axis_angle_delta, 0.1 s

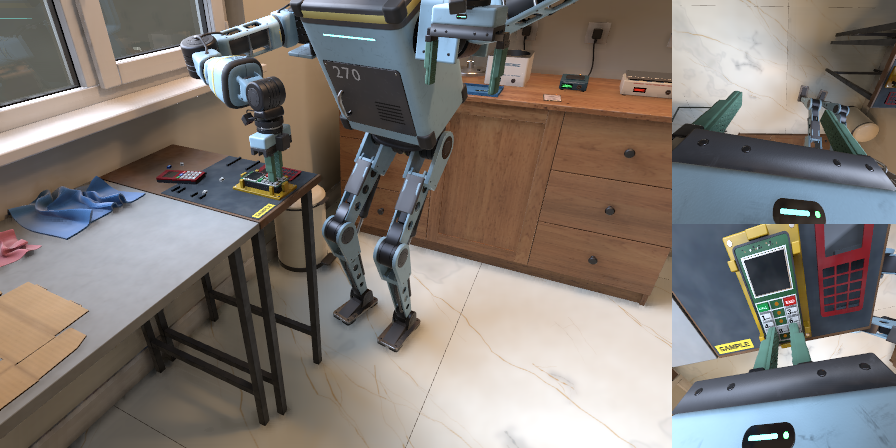R 428 -35 809, -1 0 -100, -98 -22 1, 17. L 366 415 1093, 0 0 -100, 0 -100 0, 110. Base. Camera 1106 766 1288, -64 -56 -52, -65 76 -3

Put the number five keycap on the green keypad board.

right position: 0.5 -1.5 1.2; rotation: 0.00 -0.10 1.00 0.2
left position: 0.0 0.0 0.0
base: 0.0 0.0 0.0
